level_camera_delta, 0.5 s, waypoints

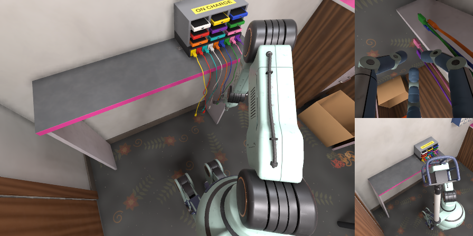R 315 829 555, 16 89 42, 32 -45 84, 26, tips 0 -21 147, 18 11 146, -18 10 146. Base. Head -25 62. Camera 1389, 0 88 47, 100 0 0

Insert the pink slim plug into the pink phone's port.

R505545519500502501500i501501500m500500500 B500500500 E501499
